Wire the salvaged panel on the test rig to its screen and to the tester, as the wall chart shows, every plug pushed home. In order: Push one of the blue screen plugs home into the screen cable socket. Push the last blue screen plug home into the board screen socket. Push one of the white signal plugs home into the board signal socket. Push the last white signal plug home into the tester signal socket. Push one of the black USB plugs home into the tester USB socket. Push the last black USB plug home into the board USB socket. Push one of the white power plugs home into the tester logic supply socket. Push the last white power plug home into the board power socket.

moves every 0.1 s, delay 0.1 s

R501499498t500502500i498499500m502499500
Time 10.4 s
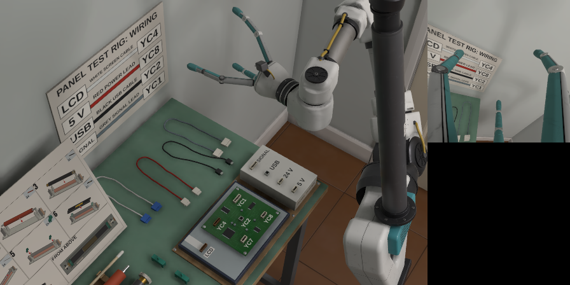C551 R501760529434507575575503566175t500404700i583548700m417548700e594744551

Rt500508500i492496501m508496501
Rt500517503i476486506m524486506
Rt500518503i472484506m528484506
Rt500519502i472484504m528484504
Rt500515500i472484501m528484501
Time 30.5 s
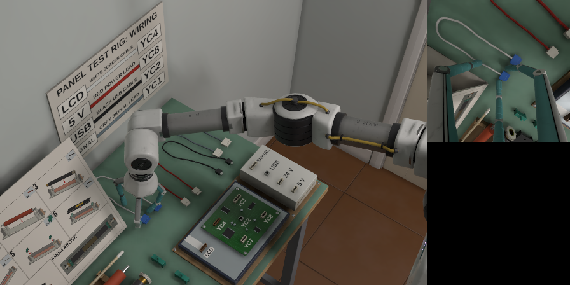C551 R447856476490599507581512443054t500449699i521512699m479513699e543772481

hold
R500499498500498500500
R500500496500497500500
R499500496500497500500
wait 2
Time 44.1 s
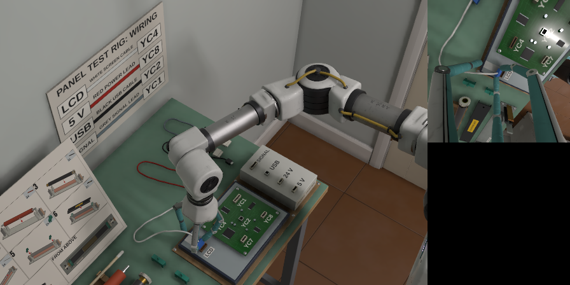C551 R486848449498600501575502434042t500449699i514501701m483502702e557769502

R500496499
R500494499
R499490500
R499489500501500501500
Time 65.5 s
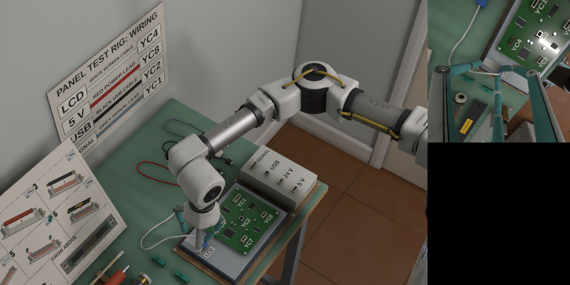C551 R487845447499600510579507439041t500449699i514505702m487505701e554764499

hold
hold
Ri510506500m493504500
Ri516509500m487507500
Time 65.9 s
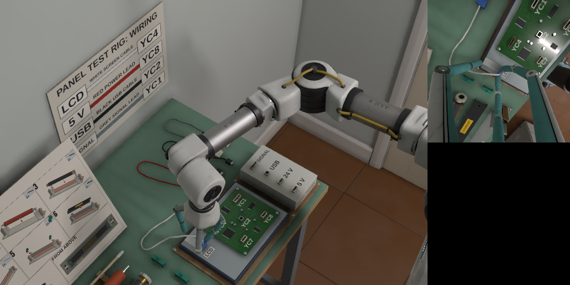C551 R487845447498599510579507439041t500449699i513505702m486505702e554764499

Ri515508499m484509500
Ri511505499m489507500
Ri498500499m501501499
Ri494499499m506498498
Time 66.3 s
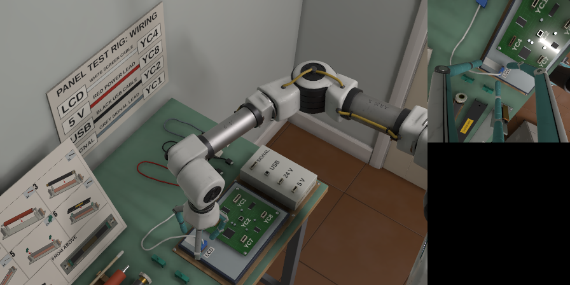C551 R487845447498600510579507439064t500449699i529514701m472514702e554764499

Ri493498499m506498498
Rm504499499
Ri498500499
Rm501500500
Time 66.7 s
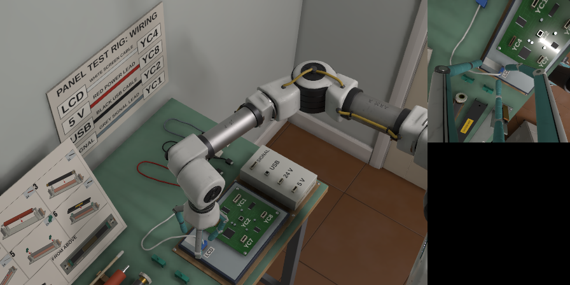C551 R487845447498600510579507439054t500449699i521512700m479512700e554764499

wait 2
R501495498
R502489497
R504477495
R507466494
R509457497500499501500
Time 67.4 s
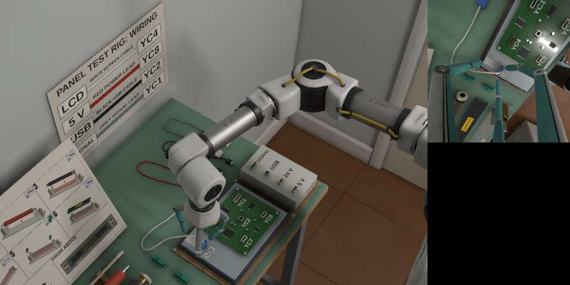C551 R488841446498600510579508439054t500449699i521512700m479512700e554762500

R509455502501497503500
R505464516502493507500e517477520
R501477530504488511500
R498489543505485515500
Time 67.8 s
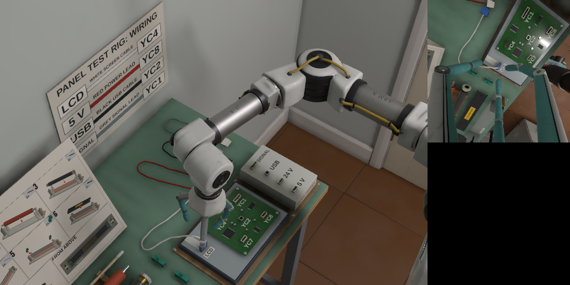C551 R489829448493599511581512442054t500449699i521512700m479512700e558755505

R496494549505483517500
R496496551505483517500
R495497550506483517500
R495498543505485515500
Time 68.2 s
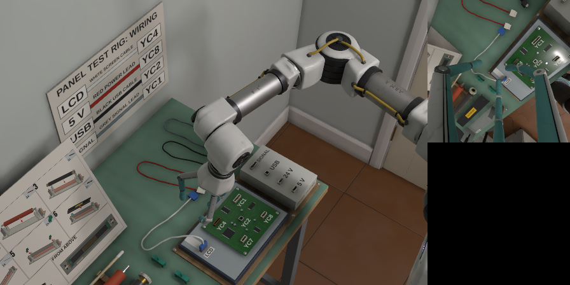C551 R487827464474596513586529459054t500449699i521512700m479512700e572754517

R496499534504488512500
R498498521503492508500
hold
hold
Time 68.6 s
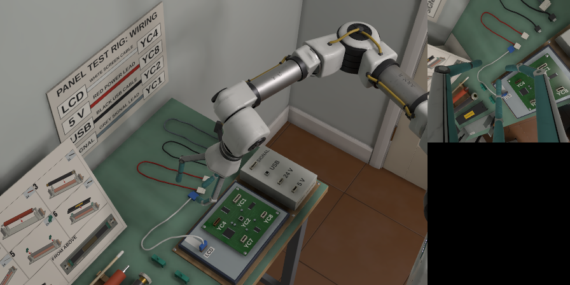C551 R485826475460591513586542471054t500449699i521512700m479512700e582755522

R500499499
hold
hold
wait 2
R500499499
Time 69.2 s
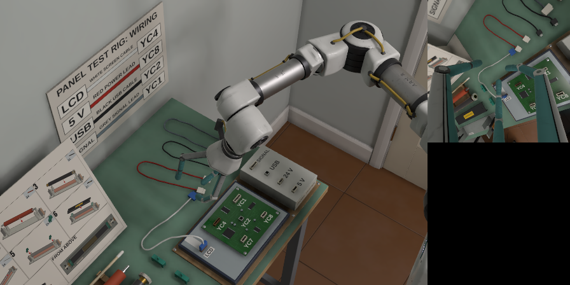C551 R485826475460590513586543472054t500449699i521512700m479512700e582755522

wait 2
R499500500500497499500
R497501502501492498500
R495502506501487496500
R493503508501482494500
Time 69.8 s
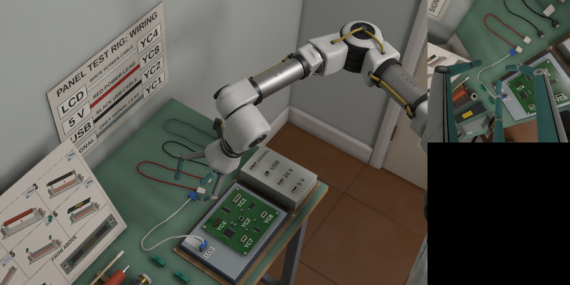C551 R484827476460591511588541478054t500449699i521512700m479512700e582755523

R492504510502479494500
R491504510502477494500
R491504510502477494500
R491504510502477493500
